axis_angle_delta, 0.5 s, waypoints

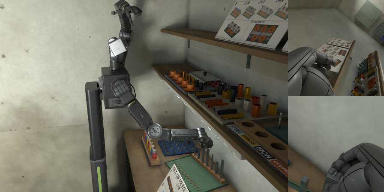R 609 -232 956, -6 41 -91, 98 20 2, 11, tips 13 27 105, 20 53 105, 5 50 106, -8 34 55, -17 33 50. L 182 -84 1789, 30 -53 -80, -18 79 -59, 81, tips 13 10 103, 18 -89 104, 3 -90 105, -11 -90 102, -24 -88 86. Base. Camera -72 -1580 1816, 19 93 -32, 98 -20 -2

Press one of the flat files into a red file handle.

right position: 0.0 0.0 -0.3; rotation: 0.27 0.68 0.68 0.6; gripper: 0.0; thumb: 0.0 0.3 -0.1; index: 0.0 -0.9 0.0; middle: 0.0 -0.4 -0.1; ring: 0.0 0.0 0.0; little: -0.1 0.0 -0.1
left position: 0.0 -0.1 0.0
base: 0.0 0.0 0.0
